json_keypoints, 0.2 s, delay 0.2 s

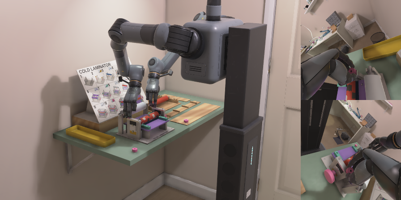R 445 -124 122, 1 0 -100, -41 91 0, 16, tips 17 31 123, 25 63 124, 6 63 124, -13 42 57. L 448 88 124, 0 0 -100, 41 -91 0, 17, tips 17 -30 123, 25 -64 125, 6 -62 124, -13 -42 57. Base. Camera -740 1518 799, 56 -77 -31, -80 -59 0
{"right": {"points": [443.9, -124.2, 242.1, 451.8, -140.1, 122.1, 437.3, -107.5, 122.1], "thumb": [16.9, 31.0, 122.5], "index": [25.0, 63.0, 123.9], "middle": [5.6, 63.5, 123.7], "ring": [-13.5, 42.1, 56.9]}, "left": {"points": [447.5, 87.9, 243.9, 455.6, 71.1, 124.0, 440.3, 104.5, 123.9], "thumb": [16.6, -29.7, 123.4], "index": [25.0, -63.6, 124.9], "middle": [5.6, -62.2, 124.0], "ring": [-13.4, -41.7, 57.3]}, "base": [0.0, 0.0, 0.000]}

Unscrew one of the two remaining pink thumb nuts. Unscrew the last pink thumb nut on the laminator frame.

{"right": {"points": [444.6, -121.4, 243.0, 455.0, -124.3, 123.1, 435.3, -119.1, 123.0], "thumb": [20.0, 59.8, 110.6], "index": [24.0, 49.0, 118.8], "middle": [5.6, 49.4, 117.7], "ring": [-13.4, 42.5, 56.0]}, "left": {"points": [446.9, 90.1, 243.3, 457.2, 87.0, 123.3, 436.5, 92.4, 123.3], "thumb": [20.8, -54.5, 114.2], "index": [24.0, -49.6, 120.5], "middle": [5.6, -52.2, 119.9], "ring": [-13.3, -41.8, 56.8]}, "base": [-0.1, 0.0, 0.000]}
